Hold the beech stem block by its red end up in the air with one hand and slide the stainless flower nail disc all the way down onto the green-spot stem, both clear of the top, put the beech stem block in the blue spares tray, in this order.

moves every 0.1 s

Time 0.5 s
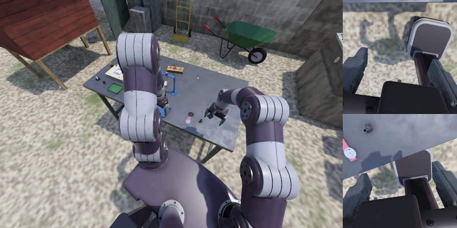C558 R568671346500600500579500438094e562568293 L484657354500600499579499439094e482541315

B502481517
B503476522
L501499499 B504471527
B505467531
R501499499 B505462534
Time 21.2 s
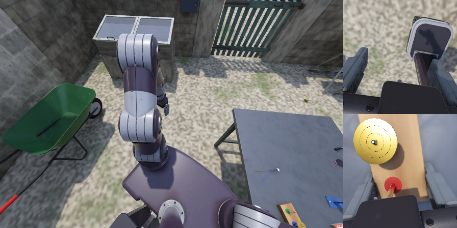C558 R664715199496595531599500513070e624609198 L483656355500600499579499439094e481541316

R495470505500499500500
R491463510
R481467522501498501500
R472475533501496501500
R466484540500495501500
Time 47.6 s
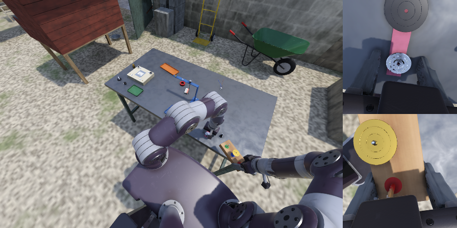C558 R598687284486595528591501542070e589567254 L569720340500600500582500443057e542600323

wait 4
L498498500
hold
hold
hold
L498500499
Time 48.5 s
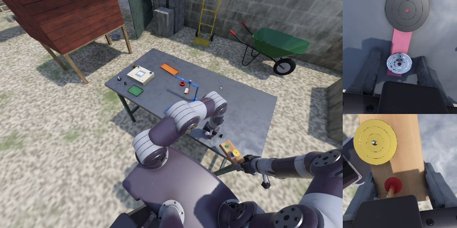C558 R598687284486595528591501542070e589567254 L569720340500600500582500443057e542600323

L498501499500500500473
hold
hold
hold
L499498499500501500500
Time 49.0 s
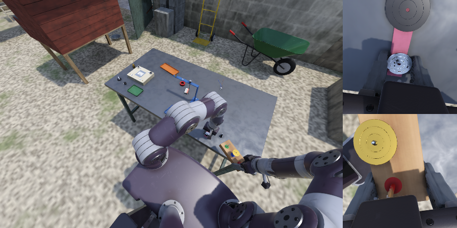C558 R598687284486595528591501542070e589567254 L569721340500600500582500443037e542600324

L499491499500503500500
R498498500 L498482500500506500504
R494499505501499500500 L498472501500510500500
R488500512501498500500 L495463501500515500500
R481501520500497500500 L489457506500519500500
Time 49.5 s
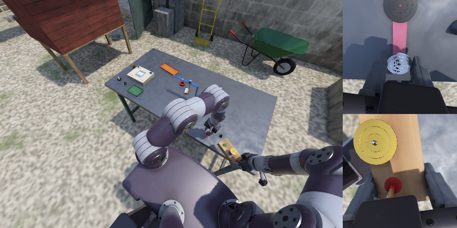C558 R595688288486595528590500544070e587567256 L568707341501600501570500428037e540590323

R475501527501497500500 L481455512500523501500
R470502534501496500500 L472461519499524501500
R466502539501495500500 L465468524499523501500
R465502541502494501500 L460475528500522501500
R465502540502494501500 L458480530501521501500
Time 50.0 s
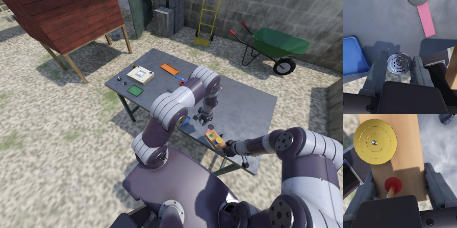C558 R579691307484595526586500551070e578571268 L552690353501600500534499406037e527572327

R465502540502494501500 L457483530501521501500
R465503540501495501500 L457483530500520501500
R465503541501495500500e480508534 L456483530500520502500e483494508
R464502542502494500500e489503519 L456483530501521501500e471490513
R465502541502494501500 L457483529501521501500
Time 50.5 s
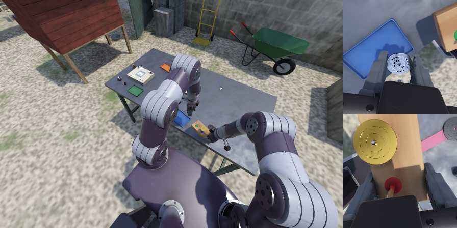C558 R560694329482595525580500560070e567576283 L530682369501600500497500400037e512566335

R465502541502495501500 L457482528500520501500
R466502540502495501500 L458483529500520501500
R466502541501494501500 L461485526501521501500
R466503541501494501500 L476492514501520501500
R466502541502495501500 L494500501500518501500
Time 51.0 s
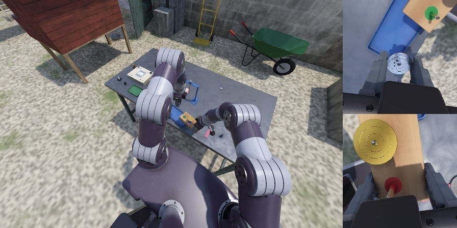C558 R543697350479595522574500568070e556584297 L514676381501600499461500408037e499563339

R470501537502496501500 L505505492500514501500
R474501532502496500500 L509506490501509501500
R480500524502497500500 L506503493
R485499517502498501500 L502500496
R492498509 L500499498499500499500
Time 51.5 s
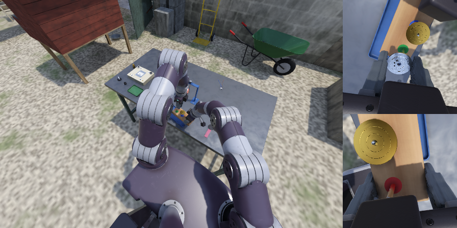C558 R531699364478595522570500572070e548594302 L516678378500600500451500413037e501564339

hold
L500499499500500500500
hold
hold
L500498498
hold
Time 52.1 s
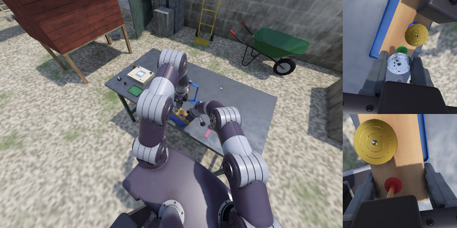C558 R531699364478595522570499572070e548595302 L516678378500600499450499413037e501564339

hold
hold
R500497498
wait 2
R500498499
L499500498
L496503499499500500500
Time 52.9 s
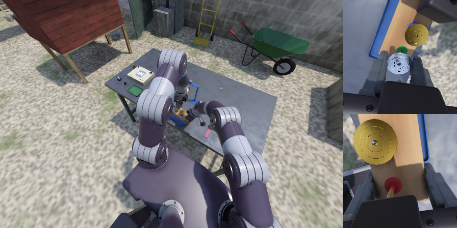C558 R531699364478595522570499572070e548595302 L516678378500600499450499413037e501564339

L493506499
L491507499498500501500
L492507499
L493507499499500501500
L496506498
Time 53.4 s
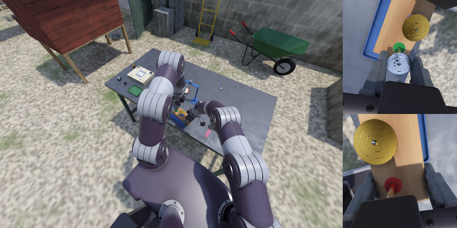C558 R531699364478595522570499572070e548595302 L512683378499600496450496413037e500567342

L498504498500500500500
hold
hold
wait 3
L502499498
L502499497
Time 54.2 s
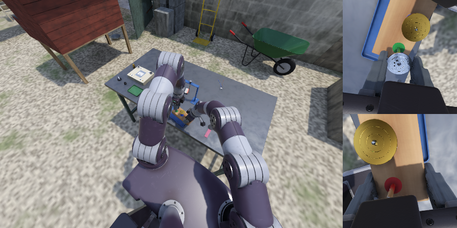C558 R531699364478595522570499572070e548595302 L512684378499600496450496413037e500568343

hold
hold
hold
L499497500
L498496501
hold
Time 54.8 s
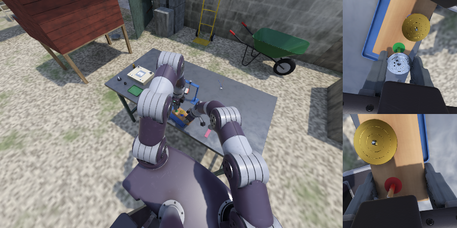C558 R531699364478595522570499572070e548595302 L511683378499600496450496413037e499568342

L500500499
hold
hold
hold
L500499498
L500500498
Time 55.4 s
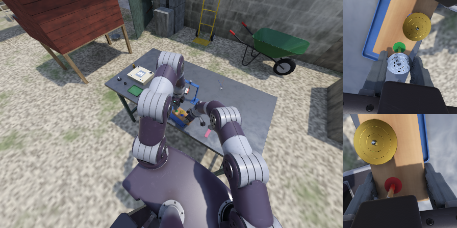C558 R531699364478595522570499572070e548595302 L511684379499600496450496413037e499568343

L500501498
L500501498
L500501498
L500501498
L500501499
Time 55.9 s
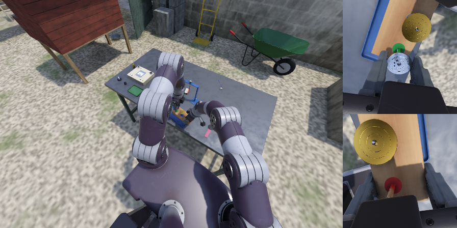C558 R531699364478595522570499572070e548595302 L511685378499600496450496413037e500569343

L500501499
L500501499
L500501499
L500501498
L500502498
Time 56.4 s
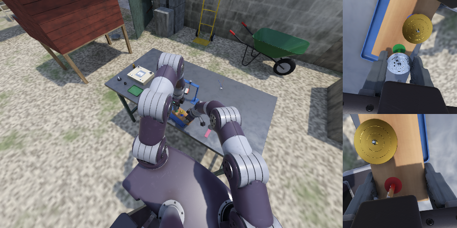C558 R531699364478595522569499572070e548595302 L511686378499600496450496413037e500570344

L500502498
hold
hold
hold
L500499499500500500515
hold
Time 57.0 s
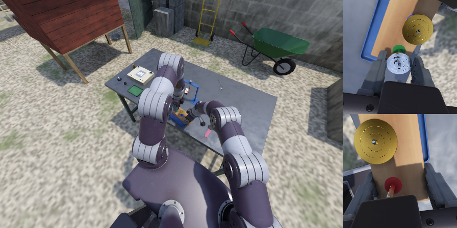C558 R531699364478595522570499572070e548595302 L511687378499600496450496413053e500570344

hold
hold
L500495498
L500489498
L499480499500499500500
L496470501500498500500
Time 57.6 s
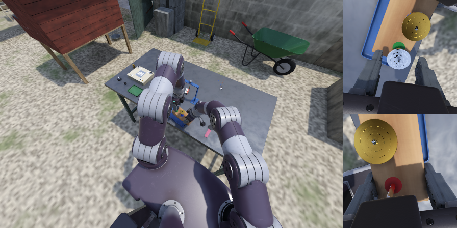C558 R531699364478595522570499572070e548595302 L511683379499600496451496413052e499567342

R497499496 L484467507501492500500
R491501492 L469469517502483500500
R482504487501501501500 L459475522502478500500
R475507482 L458480523501478500500
R474508480 L464485519501480501500
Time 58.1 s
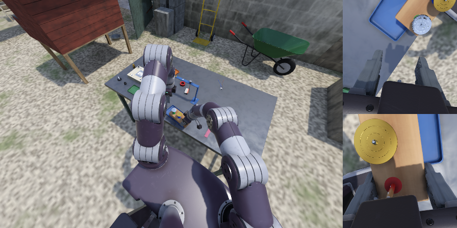C558 R524701360478595523570499571070e544594301 L496669388501600498478499403052e488560341

R480505484501500501500 L473489514501485501500
R488502490 L483493508501490501500
R496500494 L493496503
hold
hold
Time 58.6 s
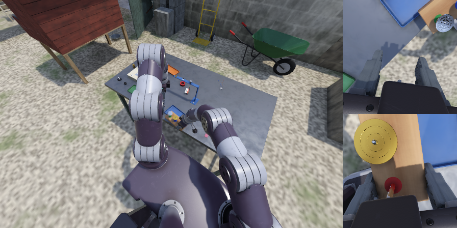C558 R518703355477595523570499571070e540594300 L488666393500600499493499400052e484560342

hold
R505498505
R511498513
R519498522501499501500
R524498527
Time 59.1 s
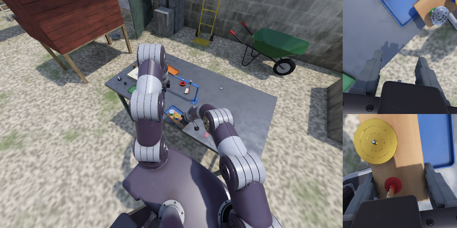C558 R523703361477595523570500572070e543597302 L488666393500600499493499400052e485560342

R522498525
R516498517501500500500
R508497508
hold
hold
